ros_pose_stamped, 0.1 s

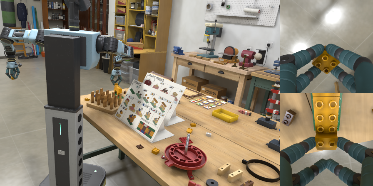R 600 -124 878, 12 7 -99, -56 83 -1, 25, tips 19 -20 131, 19 21 130, -19 5 126, -19 -5 126. L 290 679 910, 0 0 -100, -100 6 0, 1, tips 19 6 130, 19 -11 130, -19 -15 130, -19 14 129. Base. Camera -1362 -700 1501, 93 16 -33, 20 -98 7
right_pose: {position: {x: 0.6002, y: -0.1237, z: 0.8781}, orientation: {x: -0.295, y: 0.953, z: 0.017, w: 0.069}}
right_gripper: {position: 0.0247}
right_thumb: {thumb_x: 0.0189, thumb_y: -0.0203, thumb_z: 0.1309}
right_index: {index_x: 0.0186, index_y: 0.0206, index_z: 0.1302}
right_middle: {middle_x: -0.0186, middle_y: 0.0052, middle_z: 0.1257}
right_ring: {ring_x: -0.0186, ring_y: -0.0051, ring_z: 0.1257}
left_pose: {position: {x: 0.2899, y: 0.6786, z: 0.9096}, orientation: {x: 0.685, y: -0.729, z: 0.001, w: 0.002}}
left_gripper: {position: 0.0006}
left_thumb: {thumb_x: 0.0191, thumb_y: 0.0063, thumb_z: 0.1300}
left_index: {index_x: 0.0186, index_y: -0.0105, index_z: 0.1300}
left_middle: {middle_x: -0.0186, middle_y: -0.0152, middle_z: 0.1296}
left_ring: {ring_x: -0.0186, ring_y: 0.0142, ring_z: 0.1285}
base: {forward: 0.0000, left: 0.0000, turn_left: 0.000}

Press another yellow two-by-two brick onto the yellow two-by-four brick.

right_pose: {position: {x: 0.5994, y: -0.1247, z: 0.8714}, orientation: {x: -0.294, y: 0.953, z: 0.016, w: 0.069}}
right_gripper: {position: 0.0100}
right_thumb: {thumb_x: 0.0187, thumb_y: 0.0037, thumb_z: 0.1209}
right_index: {index_x: 0.0146, index_y: -0.0164, index_z: 0.1092}
right_middle: {middle_x: -0.0186, middle_y: -0.0128, middle_z: 0.1147}
right_ring: {ring_x: -0.0186, ring_y: 0.0130, ring_z: 0.1145}
left_pose: {position: {x: 0.2898, y: 0.6785, z: 0.9097}, orientation: {x: 0.684, y: -0.729, z: 0.001, w: 0.002}}
left_gripper: {position: 0.0000}
left_thumb: {thumb_x: 0.0181, thumb_y: -0.0008, thumb_z: 0.1268}
left_index: {index_x: 0.0196, index_y: -0.0003, index_z: 0.1258}
left_middle: {middle_x: -0.0176, middle_y: -0.0068, middle_z: 0.1266}
left_ring: {ring_x: -0.0176, ring_y: 0.0058, ring_z: 0.1250}
base: {forward: -0.0003, left: -0.0001, turn_left: 0.000}
